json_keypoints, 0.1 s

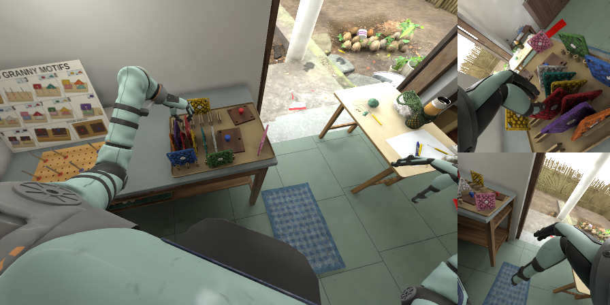R 421 -338 175, -15 40 -90, 94 34 0, 81, tips 13 -10 103, 18 89 104, 3 90 105. L 466 348 123, 0 0 -100, -53 85 0, 17, tips 13 -25 104, 17 -54 105, 3 -54 105. Base. Head 20 54. Camera 103 25 617, 48 20 -85, 34 -94 -3
{"right": {"points": [438.5, -386.1, 283.8, 373.7, -355.1, 175.3, 468.4, -321.1, 175.2], "thumb": [12.6, -10.3, 103.3], "index": [17.8, 89.0, 104.3], "middle": [3.4, 89.6, 105.3]}, "left": {"points": [466.4, 348.3, 242.9, 456.6, 363.8, 122.9, 476.1, 332.7, 122.9], "thumb": [12.6, -24.8, 104.2], "index": [17.4, -54.3, 105.1], "middle": [3.4, -53.9, 105.2]}, "base": [0.0, 0.0, 0.000], "head": [0.347, 0.941]}

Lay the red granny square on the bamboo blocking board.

{"right": {"points": [438.5, -386.0, 283.8, 373.7, -355.0, 175.4, 468.4, -321.0, 175.2]}, "left": {"points": [466.9, 350.7, 227.3, 457.1, 365.8, 107.3, 476.2, 334.5, 107.4], "thumb": [12.7, -24.5, 104.2], "index": [17.3, -53.7, 104.7], "middle": [3.4, -53.9, 105.3]}}
